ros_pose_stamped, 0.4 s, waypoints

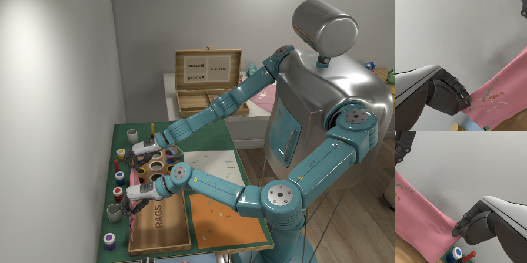R 669 -11 936, 34 0 -94, 94 0 34, 0, tips 11 53 117, 20 37 120, 4 65 123. L 680 190 942, 34 0 -94, -94 1 -34, 0, tips 15 -39 124, 21 -54 125, 4 -54 125. Base. Camera 598 814 1696, -15 -80 -59, -99 15 4
right_pose: {position: {x: 0.6687, y: -0.0115, z: 0.9364}, orientation: {x: 0.696, y: 0.696, z: 0.124, w: 0.123}}
right_gripper: {position: 0.0000}
right_thumb: {thumb_x: 0.0107, thumb_y: 0.0533, thumb_z: 0.1172}
right_index: {index_x: 0.0197, index_y: 0.0373, index_z: 0.1200}
right_middle: {middle_x: 0.0040, middle_y: 0.0652, middle_z: 0.1229}
left_pose: {position: {x: 0.6797, y: 0.1895, z: 0.9424}, orientation: {x: -0.694, y: 0.698, z: -0.123, w: 0.124}}
left_gripper: {position: 0.0000}
left_thumb: {thumb_x: 0.0154, thumb_y: -0.0391, thumb_z: 0.1236}
left_index: {index_x: 0.0213, index_y: -0.0541, index_z: 0.1248}
left_middle: {middle_x: 0.0039, middle_y: -0.0541, middle_z: 0.1246}
base: {forward: 0.0000, left: 0.0000, turn_left: 0.000}

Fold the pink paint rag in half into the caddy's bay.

right_pose: {position: {x: 0.6687, y: -0.0116, z: 0.9354}, orientation: {x: 0.696, y: 0.696, z: 0.124, w: 0.123}}
right_thumb: {thumb_x: 0.0198, thumb_y: 0.0729, thumb_z: 0.1053}
right_index: {index_x: 0.0175, index_y: 0.0227, index_z: 0.1106}
right_middle: {middle_x: 0.0044, middle_y: 0.0592, middle_z: 0.1207}
left_pose: {position: {x: 0.6795, y: 0.1897, z: 0.9413}, orientation: {x: -0.694, y: 0.698, z: -0.123, w: 0.124}}
left_thumb: {thumb_x: 0.0164, thumb_y: -0.0456, thumb_z: 0.1214}
left_index: {index_x: 0.0202, index_y: -0.0498, index_z: 0.1228}
left_middle: {middle_x: 0.0041, middle_y: -0.0524, middle_z: 0.1241}
